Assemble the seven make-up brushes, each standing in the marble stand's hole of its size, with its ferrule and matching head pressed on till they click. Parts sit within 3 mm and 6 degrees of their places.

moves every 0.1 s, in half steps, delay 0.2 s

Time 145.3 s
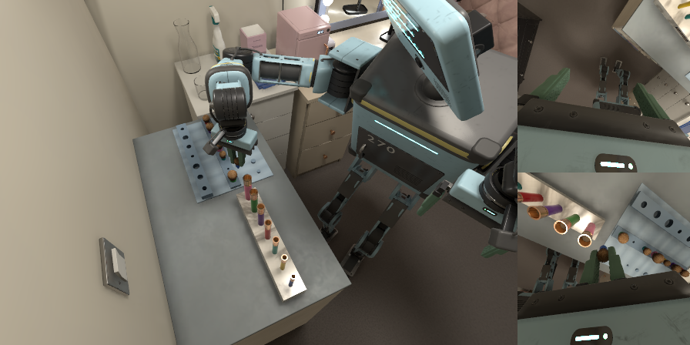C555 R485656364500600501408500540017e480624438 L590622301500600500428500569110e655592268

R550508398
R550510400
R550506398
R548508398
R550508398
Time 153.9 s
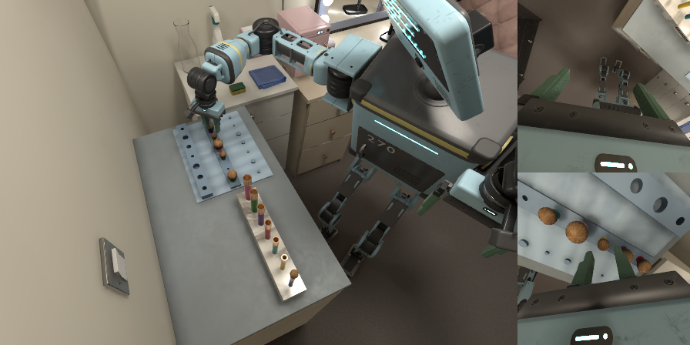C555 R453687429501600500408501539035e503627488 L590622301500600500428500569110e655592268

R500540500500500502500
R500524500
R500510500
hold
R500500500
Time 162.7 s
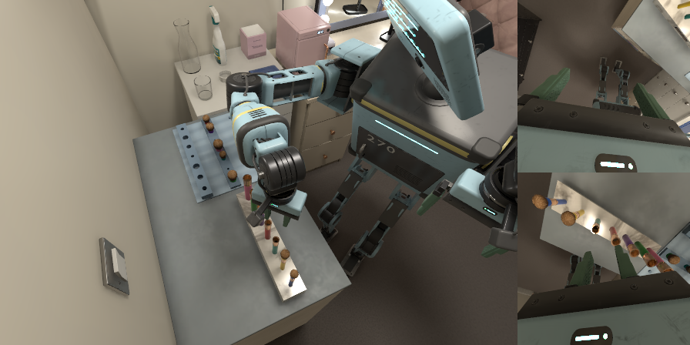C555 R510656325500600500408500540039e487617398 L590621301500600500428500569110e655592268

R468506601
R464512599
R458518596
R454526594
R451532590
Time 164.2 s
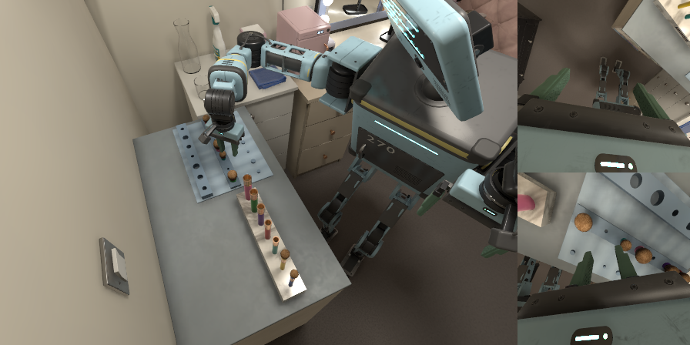C555 R471680397501600500408501539039e491629472 L590622301500600500428500569110e655592268

R486510519
hold
hold
R500500500
hold
R500508500
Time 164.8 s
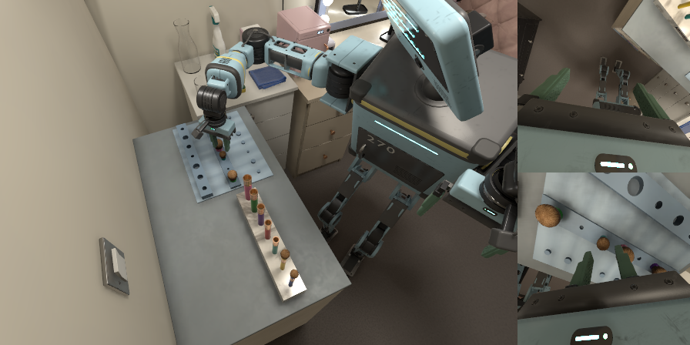C555 R464685406501600500408501540039e494629477 L590622301500600500428500569110e655592268

R500520498
R500534498
R500546500
R500546502
R500532500
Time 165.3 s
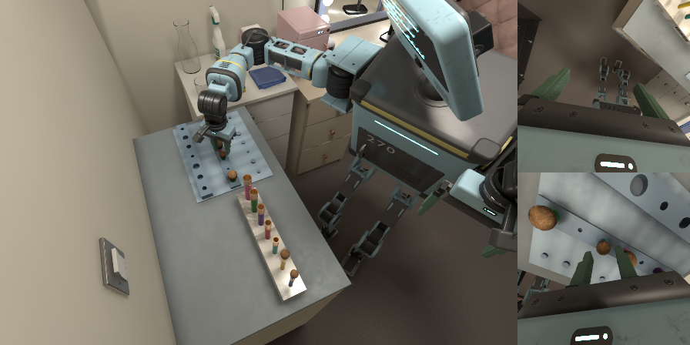C555 R464690405501600500408501540039e494630477 L590622301500600500428500569110e655592268

R500518500
hold
hold
R500500500500500500462
hold
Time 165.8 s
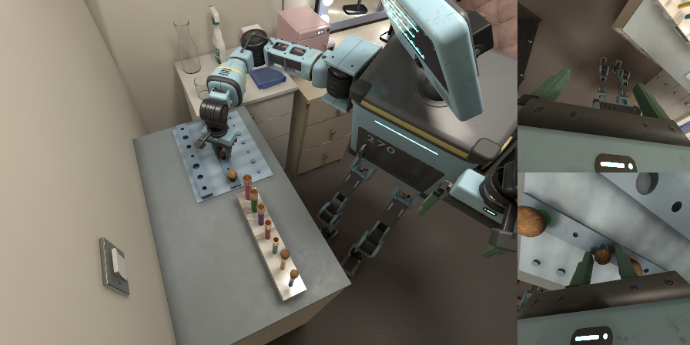C555 R464697406501600500408501540039e494631476 L590622301500600500428500569110e655592268

hold
hold
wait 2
R500482500
R503462494
R507446475
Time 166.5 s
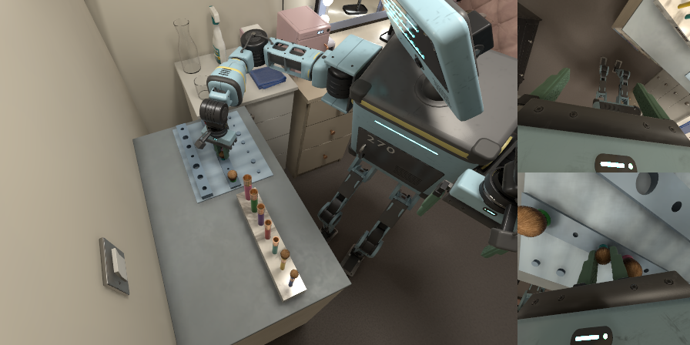C555 R464697406501600500408501540022e494631476 L590622301500600500428500569110e655592268

R513436449
R519436428e467492445
R521440412e463488430
R523442406e462488418
R526444404e466488416
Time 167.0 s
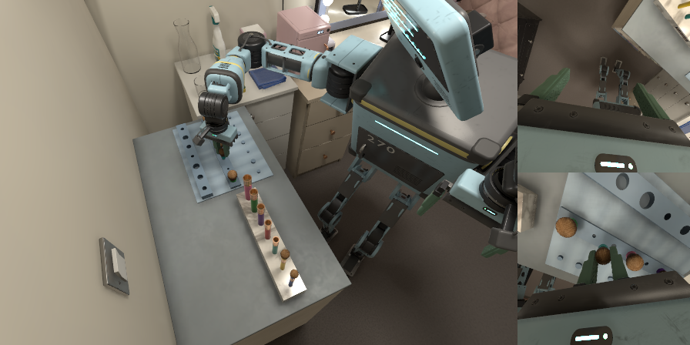C555 R467682396501600500408500539022e490630470 L590622301500600500428500569110e655592268

R526444404e471484411
R526446404
R532452405
R540458405
R548466404
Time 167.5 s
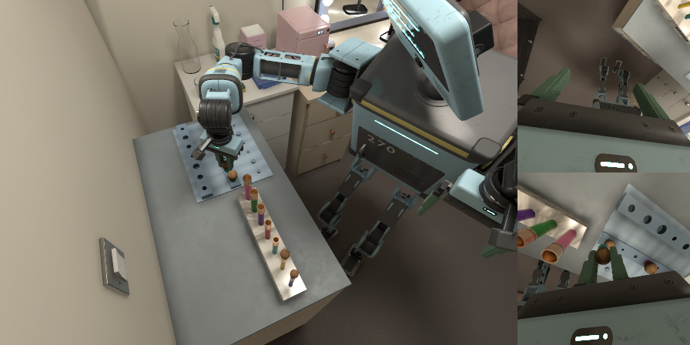C555 R474667370501600501408500540022e481626446 L590622301500600500428500569110e655592268

R554472405e502480404
R561482410e507482410
R567490410e513484411
R569498414
R571502415
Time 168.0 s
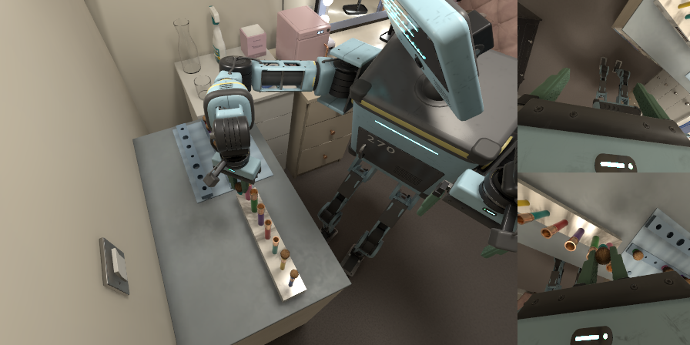C555 R488658344500600501408500540022e480621420 L590622301500600500428500569110e655592268

R571510415
R564514418
R547516434e528500438
R529514455e522496456
R514508477
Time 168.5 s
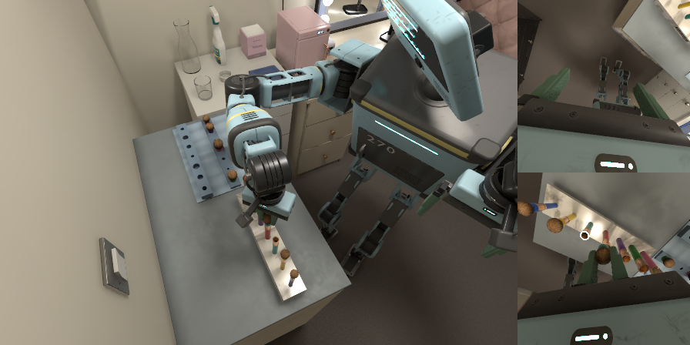C555 R507660321500600501408500540022e488620395 L590622301500600500428500569110e655592268

hold
hold
hold
R498506500
R496514502
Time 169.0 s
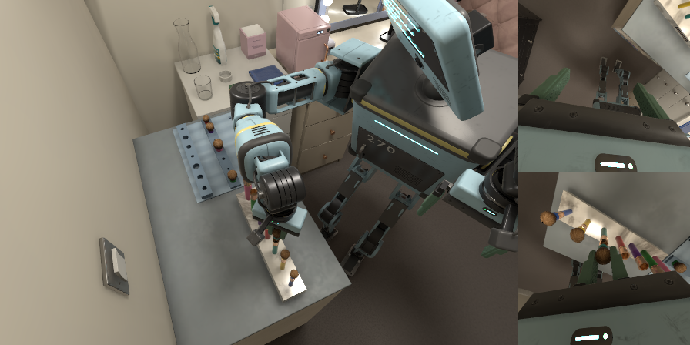C555 R511662315500600500408500540022e491620389 L590622301500600500428500569110e655592268

R496518502
R498520500
R500520500
R502520502
R500530502
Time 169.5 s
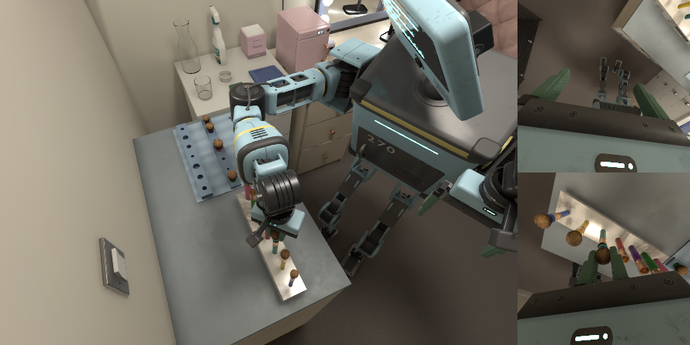C555 R510665315500600500408500540022e490622389 L590622301500600500428500569110e655592268

R498536500
R498542500
R500542502
R500544502
R498542502
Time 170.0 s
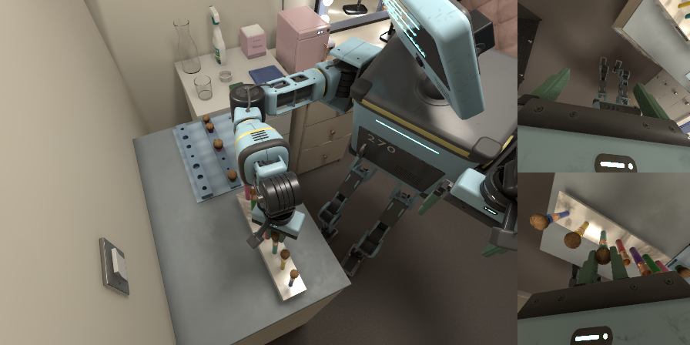C555 R510667315500600499408500540022e490623390 L590622301500600500428500569110e655592268

R496528502
R498512502
R498500502
R498490502
R500488502
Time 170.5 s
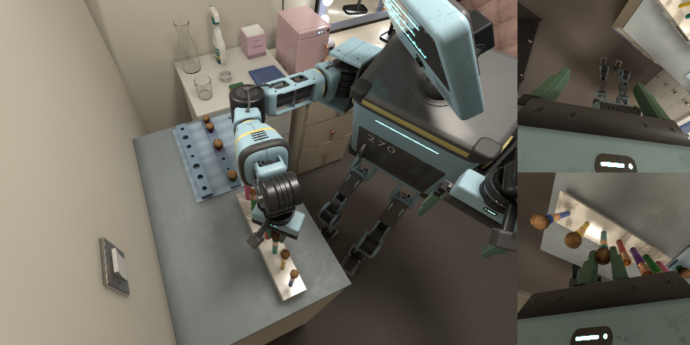C555 R510667315501600499408501539022e490623390 L590622301500600500428500569110e655592268

hold
hold
hold
R500506500
R500512500502500500519
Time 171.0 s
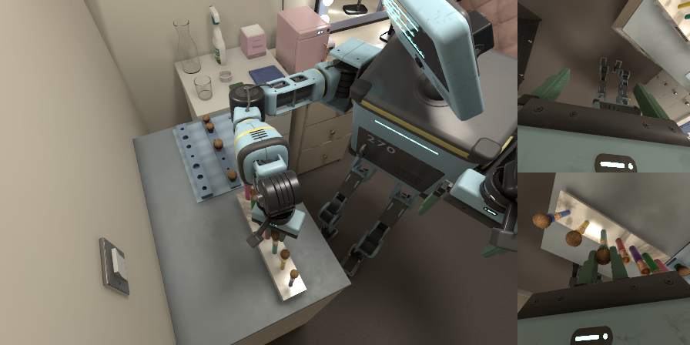C555 R510665315501600500408501540022e490623390 L590622301500600500428500569110e655592268

R500512500
hold
hold
hold
hold
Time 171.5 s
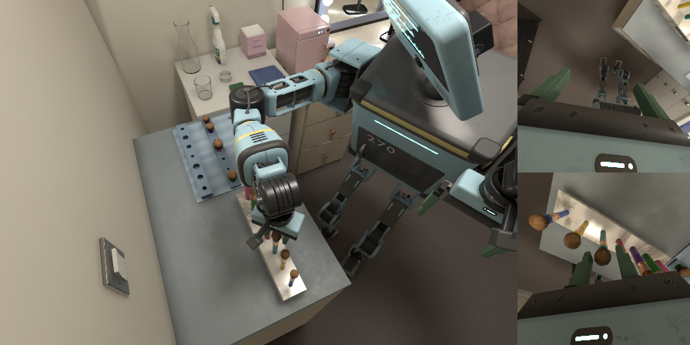C555 R510667315501600501408501540041e490623389 L590622301500600500428500569110e655592268

hold
R500480500
R500458502e502472502
R495438510
R490430519
R482442536
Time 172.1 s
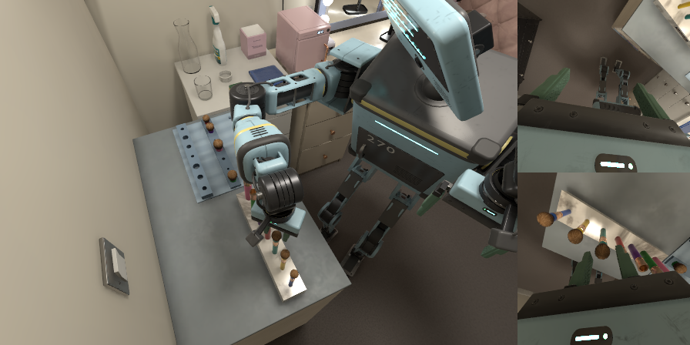C555 R510661316501600501408500539041e490621389 L590622301500600500428500569110e655592268

R475464552e481470552
R465490573e472476576
R457506588e466500595
R454518598e468518601
R454524596500500500500e476518600
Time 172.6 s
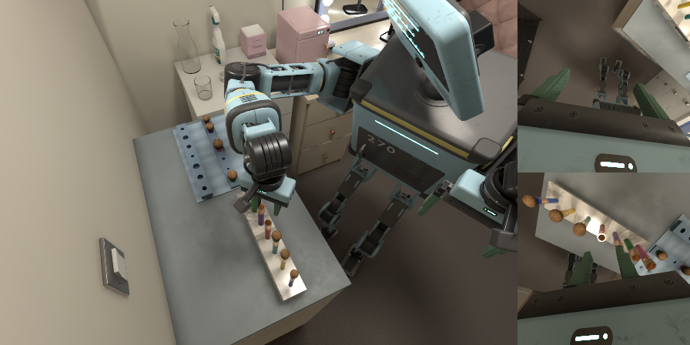C555 R503651330500600500408500540041e486613401 L590622301500600500428500569110e655592268

R454524594
R454528596
R454530596
R454526596
R454526594
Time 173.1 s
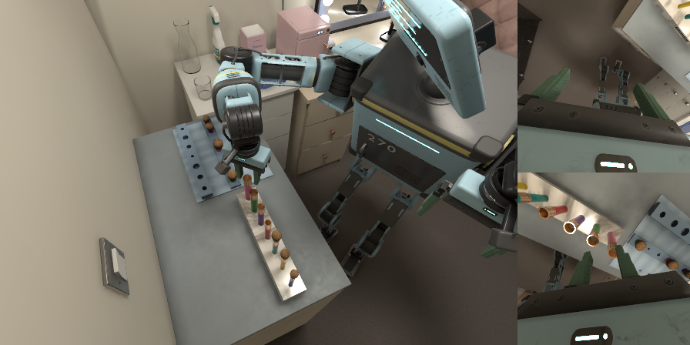C555 R490658356500600500408500540041e480618429 L590622301500600500428500569110e655592268

R454526596
R454526596
R454526596
R452526596
R454526596
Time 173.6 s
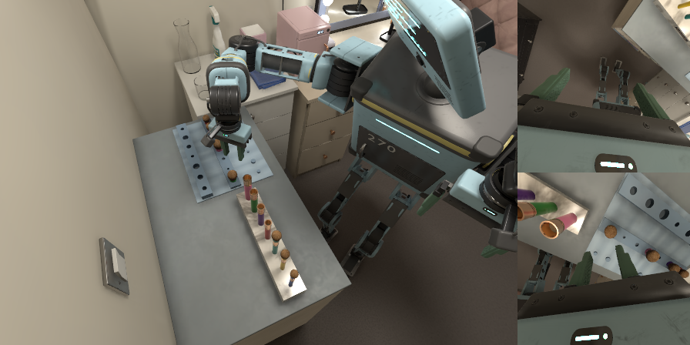C555 R477665382500600500408500540041e484624456 L590622301500600500428500569110e655592268

R454526596
R454528596
R454528598
R454526596e541508552
R454524594e538508546
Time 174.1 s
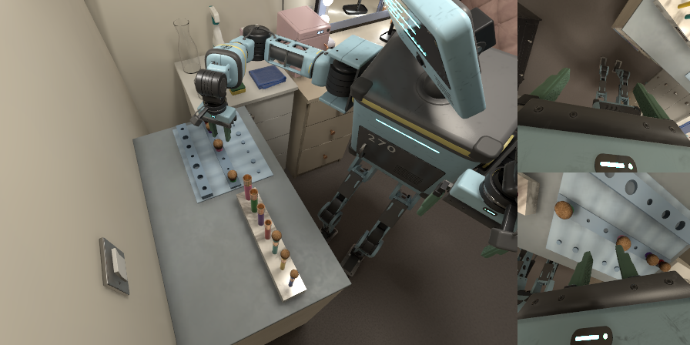C555 R464672408501600500408501540041e494627477 L590622301500600500428500569110e655592268

R454526596e536504542
R454526596e531502535
R454528594e527504527
R455530592
R459532588
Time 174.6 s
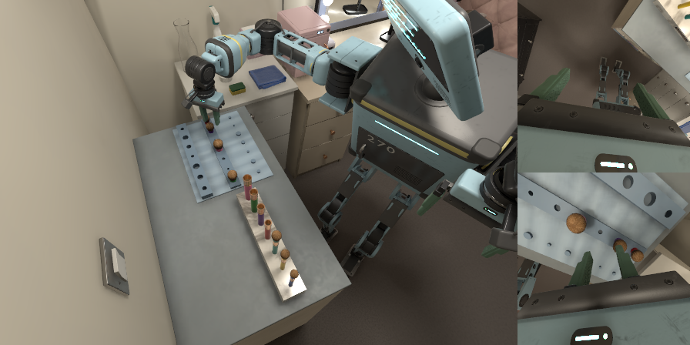C555 R452679434501600500408501540041e505628489 L590621301500600500428500569110e655592268

R469526569
R477518546
R490510521
hold
R500500500
